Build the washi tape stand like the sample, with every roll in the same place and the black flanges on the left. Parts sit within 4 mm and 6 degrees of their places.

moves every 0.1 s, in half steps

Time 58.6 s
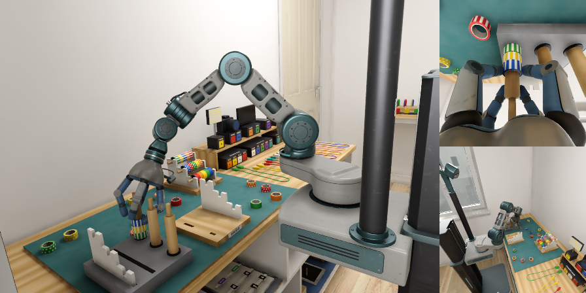C515 R426596442464581454521459411041t500463657i536500657m500524653r477500653e506502480

Rt500504499i493499498
Rt500501500i499500500
Rt500498500i502500500m500502500r498500500
Rt500496500i504500500m500504500r496500500
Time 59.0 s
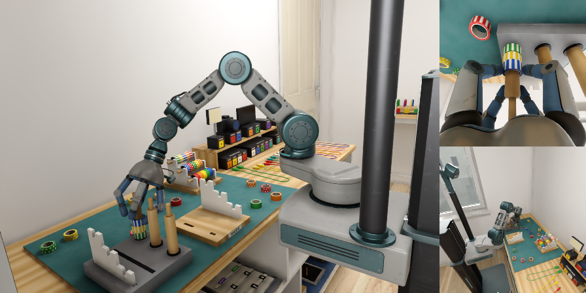C515 R426596442464581454521459411043t500462657i538500657m500524653r477500653e506502480

Rt500494500i505500500m500511502r489500502
R500500500t500494500i506500500m500513503r485500503
Ri504500500m500513503r486500503
Rt500501500i501500500m500509502r490500502
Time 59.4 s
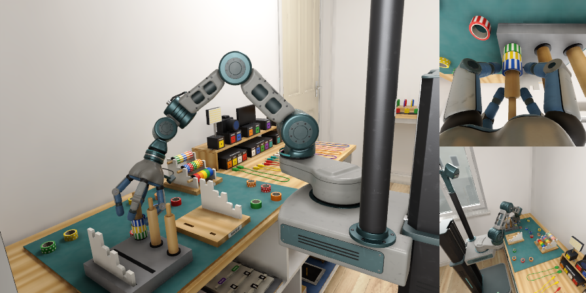C515 R426596442464581454521459411062t500455657i544500657m500536656r464500656e506502480

R500494500i499500500m500506501r494500501
R500478500m500504501
R500454500
R500426500
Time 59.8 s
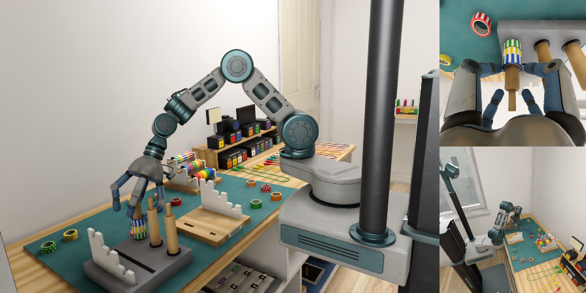C515 R426591442464581454521459411065t500458657i543500657m500542657r459500657e508500480

R500410500e534478504
R500406500
R500420506501504499500r499500500
R498450516502510496500
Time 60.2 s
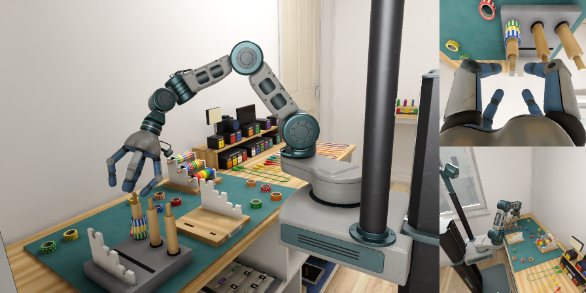C515 R426573443464581455520459411066t500458657i543500657m500542657r458500657e515495480

R496482534500516494500
R493510562500524494500
R494528583503528494500
R494536595504530493500
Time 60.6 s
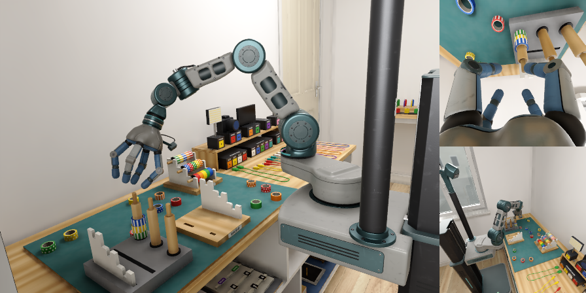C515 R425573454460583461504459409066t500458657i543500657m500542657r458500657e517494483

R492536599503532492500
R491538600503534492500
R491538600504534490500
R492538602504534490500
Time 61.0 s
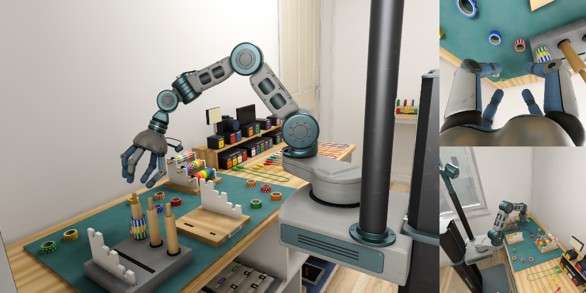C515 R423581476458587473479462410066t500458657i543500657m500542657r458500657e515496488

R492538602506534492500
R491536600504534493500
R491536597504532493500
R489536599504532493500
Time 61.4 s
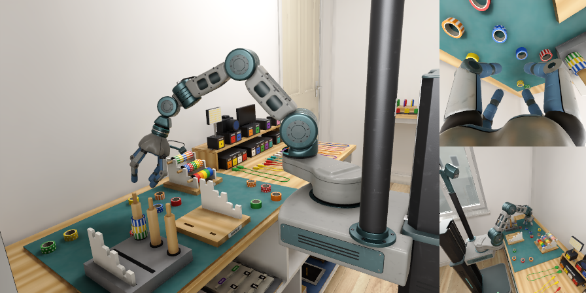C515 R421589498458590486456466417066t500458657i543500657m500542657r458500657e511500493

R491538600504534490500
R491538600504534490500
R491536597504532493500
R492534593504530493500
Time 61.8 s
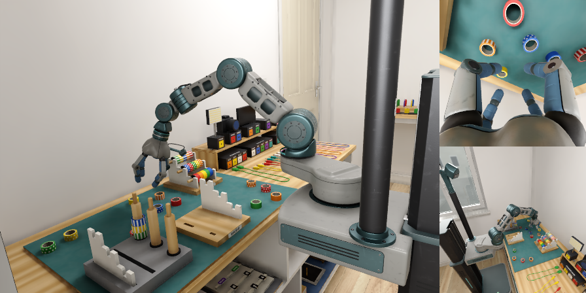C515 R420596517462592496437471428066t500458657i543500657m500542657r458500657e505507499

R494530580504526493500
R493522556504520496500
R495512535503512497500
R498504516
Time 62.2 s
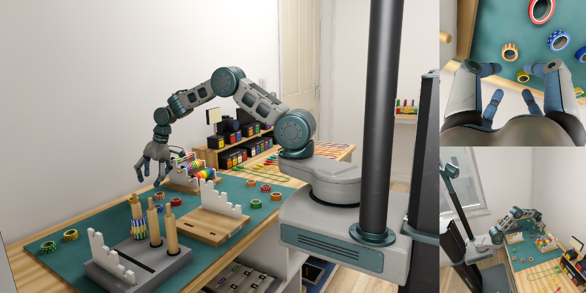C515 R418602533466594504424476439066t500458657i543500657m500542657r458500657e501513502

R500502506501502501500
hold
hold
hold
hold
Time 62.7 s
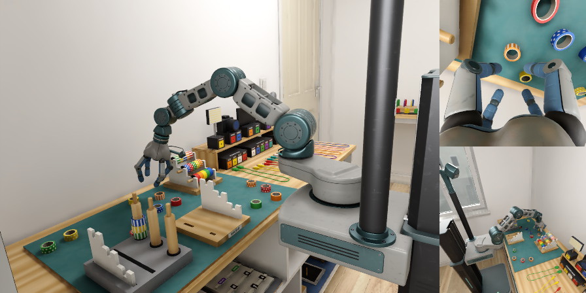C515 R418603533466594505424476440066t500458657i543500657m500542657r458500657e501513503

hold
R500516500t500498500i502500500m500502500r498500500
R500534500
R500552500m500502500
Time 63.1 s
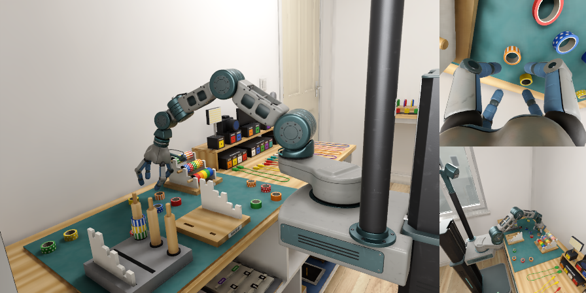C515 R418607533466594505424476440069t500456657i544500657m500544657r456500657e500514503

R500558500
R501552501
R501538501
R500520500
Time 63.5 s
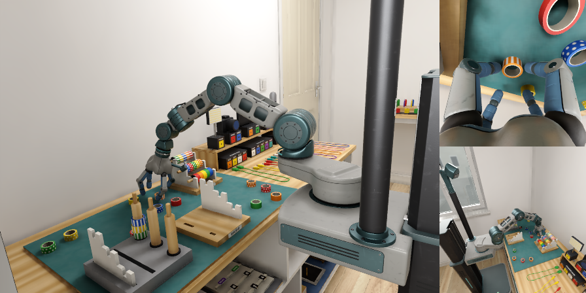C515 R418617533466594505424476440070t500456657i545500657m500544657r456500657e497519504

R500506500
hold
hold
R500500500t500510500i489500500m500489500r511500500
Rt500502500i496500500m500496500r504500500
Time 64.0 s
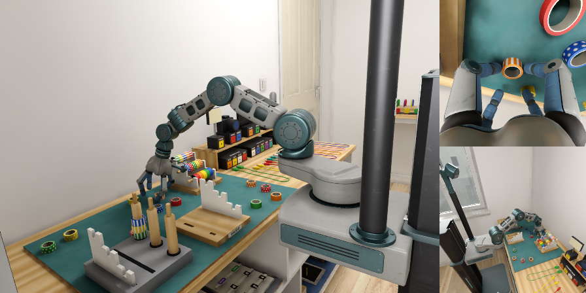C515 R418617534466594505424476440066t500458657i543500657m500543657r457500657e497519504

Rt500503500i497500500m500497500
Rt500499500m500495500r504500500
Rm500495500
Rt500499500
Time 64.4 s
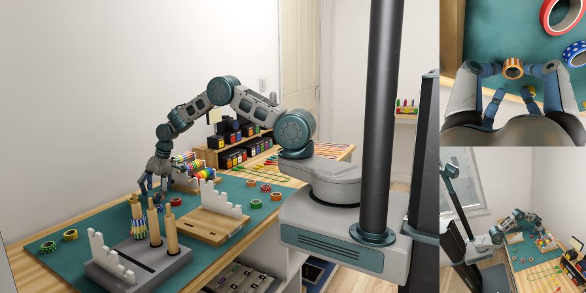C515 R418617533466594505424476440057t500460657i541500657m500535657r464500657e497519504

Rt500501500i498500500m500499500r501500500
Rt500505499i492500498m500495498r504500498
Rt500508498i488500497m500490497r509500497
Rt500508498i487500496m500489496r510500497
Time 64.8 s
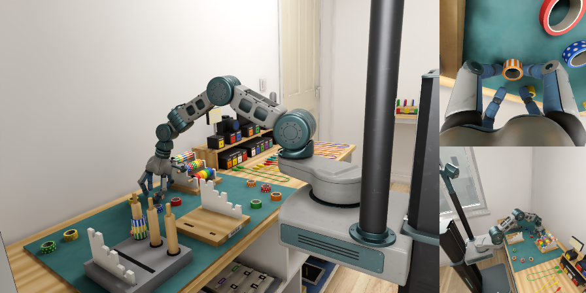C515 R418617533466594505424476440048t500462657i537500657m500529655r470500655e497519504

R500490500t500508498i488500497m500491497r509500498
R500474500
R502456487
R502446465499502499500e519468479
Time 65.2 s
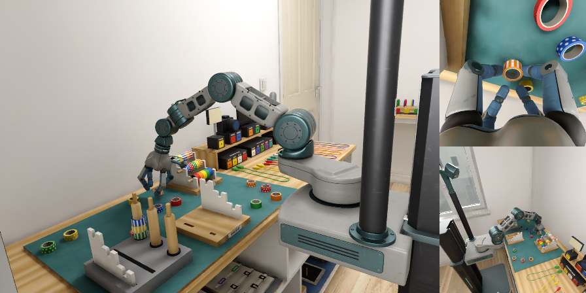C515 R419611532466594505424476440040t500463657i536500657m500523653r477500654e498516503

R503442439
R505440421500504500500
R505438410
R506438405500504500500
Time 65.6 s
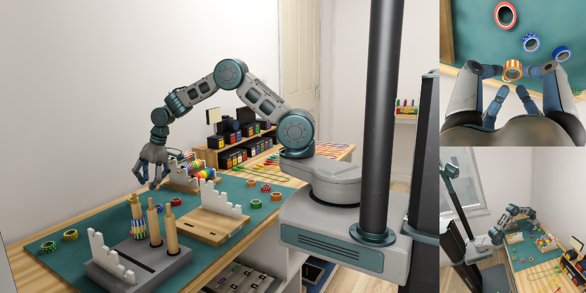C515 R419598515466594506422475442040t500463657i536500657m500522653r477500654e503506494

R506440408
R505440407500502497500
R505440407500502497500
R505440407499504499500
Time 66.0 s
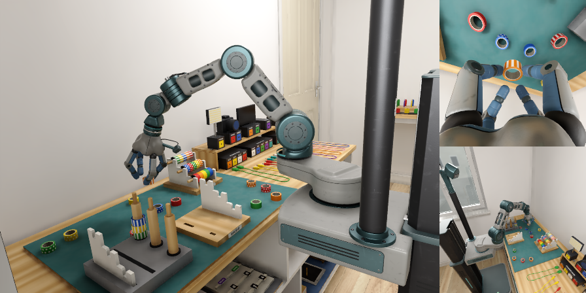C515 R421585495466594507421476444040t500463657i536500657m500522653r477500654e508498483

R505440407500504500500
R505440407
R507446403499502499500
R505452401499504499500
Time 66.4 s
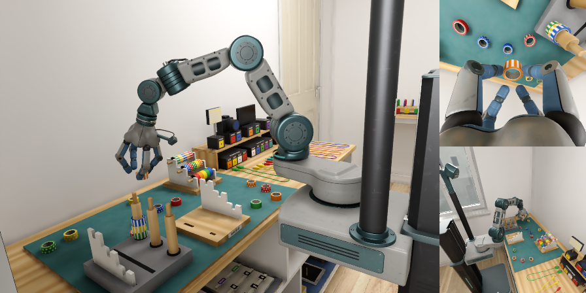C515 R422573475466594507420475446040t500463657i536500657m500522653r477500654e513492473

R505462398
R505472393501504499500
R505482398
R505490410500504500500
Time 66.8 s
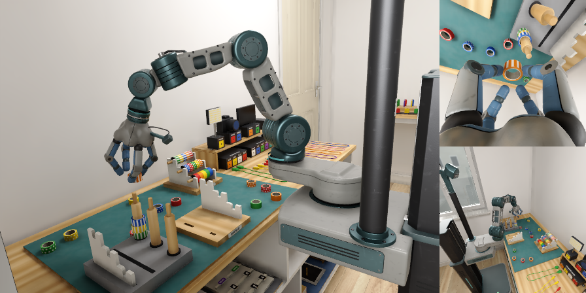C515 R423568453467594508418476448040t500463657i536500657m500522653r477500654e513490463

R504502435
R504516463
R500520486
hold
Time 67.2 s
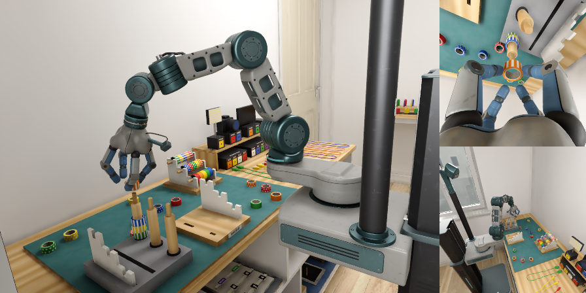C515 R423570446467594509418476449040t500463657i536500657m500522653r477500654e512491459

hold
hold
hold
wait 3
R501522499
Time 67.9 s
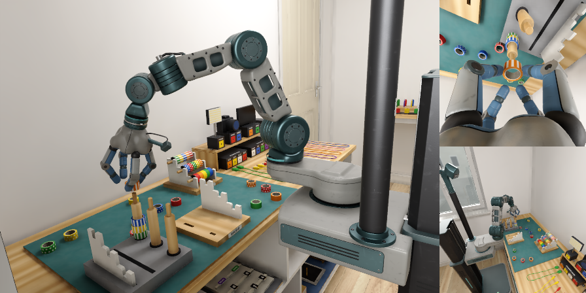C515 R423570446467594509418476449040t500463657i536500657m500522653r477500654e512491459

R503544500
R501556501
R500558503
R500556500
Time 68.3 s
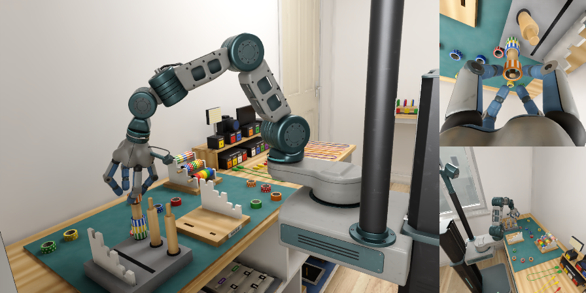C515 R424581446467594509418476449040t500463657i536500657m500522653r477500654e509493459

R500552500
R501548499
R501540501
R500524500
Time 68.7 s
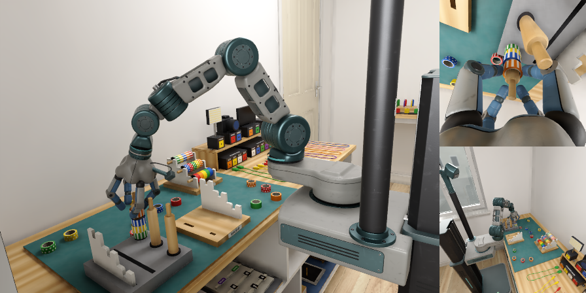C515 R424591446467594509418476449040t500463657i536500657m500522653r477500654e505495458

hold
hold
hold
Rt500503499i494500498
Rt500501500i499500500
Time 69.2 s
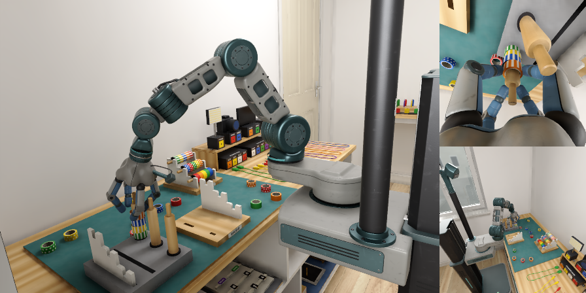C515 R424593446467594508418476449041t500463657i536500657m500522653r477500654e505495458

Rt500498500i502500500m500502500r498500500
Rt500496500i504500500m500505500r495500500
Rt500494500i506500500m500513502r487500502
Rt500493500i506500500m500515503r485500503
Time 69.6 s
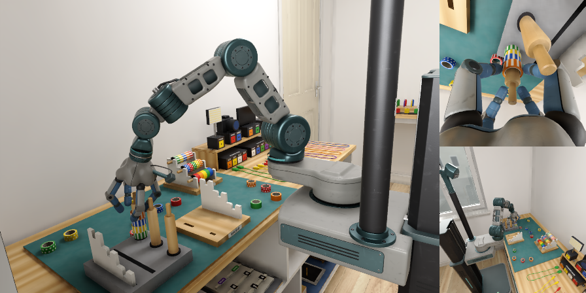C515 R424592446467594508418476449053t500458657i542500657m500530654r469500655e505495458

Rt500497500i503500500m500514503r487500503
Rt500501500i501500500r491500502
R500490500i499500500m500506501
R500474500m500503501
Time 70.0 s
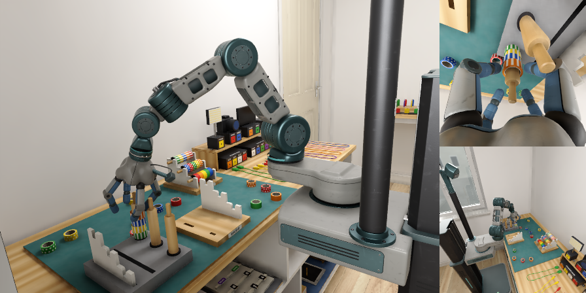C515 R424591446467594508418476449065t500457657i544500657m500541657r459500657e505495458

R500452500m500502501
R500428500
R500420500r499500500
R500428500501498499500
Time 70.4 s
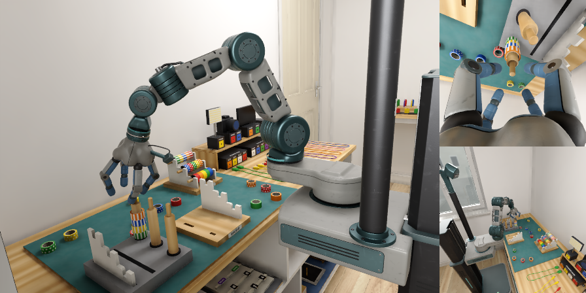C515 R424577446467594508418476448066t500457657i543500657m500543657r458500657e510492459

R497446508502490496500
R494462520502482493500
R491478537502476490500
R486492549502470487500e480516528
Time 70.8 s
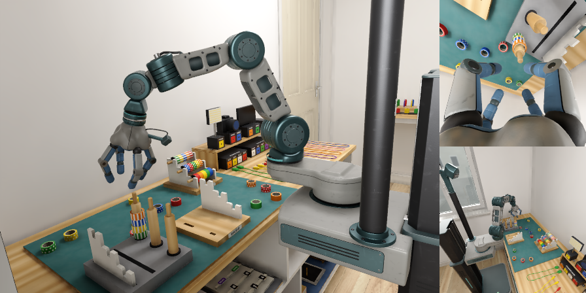C515 R422569451471596505425481437066t500457657i543500657m500543657r457500657e510491461

R483506552502468487500
R485520548502468487500
R489534535503466486500
R492546524503466486500
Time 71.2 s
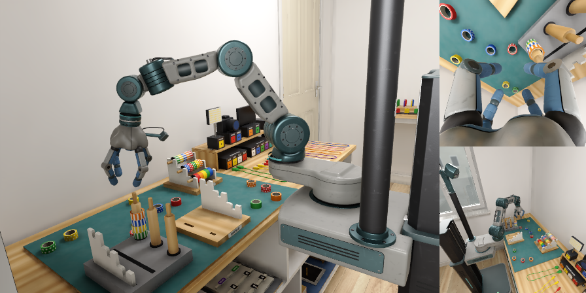C515 R420575460481598501441490420066t500457657i543500657m500543657r457500657e504496466

R494558514502466487500
R498568507502466487500
R499574501502468487500
R499574499502468487500
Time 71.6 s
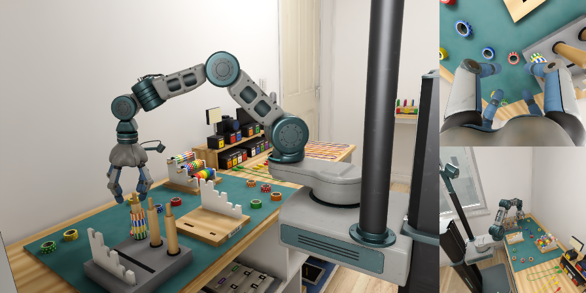C515 R420589461491600499462495408066t500457657i543500657m500543657r457500657e495502467

R500572500502468487500
R500568500503468489500
R500556500503474492500
R499540499502482493500
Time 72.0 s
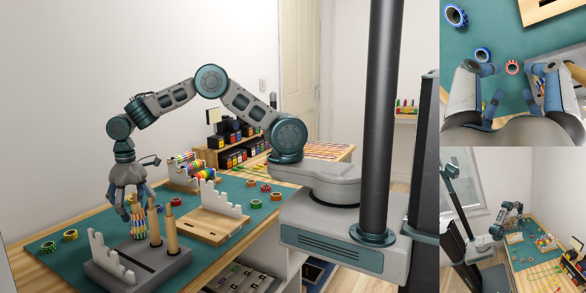C515 R420603461499600500482499402066t500457657i543500657m500543657r457500657e488509466

R499524501502490496500
hold
hold
R501498499
